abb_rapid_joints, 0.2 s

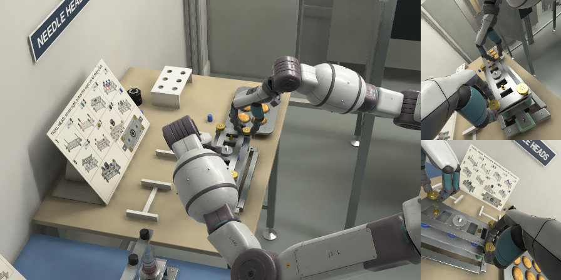R joints 39 39 -24 108 33 -81 27, 706 -273 136, 0 0 -100, 100 5 0, 19, tips 20 36 153, 34 76 154, 9 75 154. L joints 63 19 -49 79 69 -74 -35, 754 -39 135, 2 0 -100, -23 97 0, 18, tips 23 -39 152, 31 -82 156, 9 -73 152. Torso joints 555. Base. Camera 117 1130 1349, 35 -68 -64, -90 -44 -3
T_ROB_R: MoveAbsJ [38.8,38.9,-24.0,107.5,32.6,-81.2,27.3], vmax, fine, tool0;
T_ROB_R: g_MoveTo 19.2;
T_ROB_R: Set_thumb [20.3,35.8,153.5];
T_ROB_R: Set_index [33.6,75.5,154.5];
T_ROB_R: Set_middle [8.5,75.1,153.7];
T_ROB_L: MoveAbsJ [63.5,19.0,-48.7,79.2,69.4,-74.3,-35.5], vmax, fine, tool0;
T_ROB_L: g_MoveTo 17.7;
T_ROB_L: Set_thumb [23.1,-39.4,152.5];
T_ROB_L: Set_index [31.3,-82.3,155.7];
T_ROB_L: Set_middle [8.6,-72.8,152.3];
Set_torso [554.7];
Set_base [0.0,0.0,0.0];

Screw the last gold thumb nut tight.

T_ROB_R: MoveAbsJ [39.1,34.3,-24.7,109.0,18.3,-91.6,44.5], vmax, fine, tool0;
T_ROB_R: g_MoveTo 4.4;
T_ROB_R: Set_thumb [23.1,52.9,148.7];
T_ROB_R: Set_index [32.2,68.0,152.2];
T_ROB_R: Set_middle [8.3,70.2,151.7];
T_ROB_L: MoveAbsJ [67.2,15.8,-49.9,70.1,80.3,-82.9,-57.9], vmax, fine, tool0;
T_ROB_L: g_MoveTo 0.0;
T_ROB_L: Set_thumb [20.7,-50.4,149.4];
T_ROB_L: Set_index [32.5,-69.8,152.5];
T_ROB_L: Set_middle [8.5,-72.5,151.9];
Set_base [0.0,-0.1,-0.1];
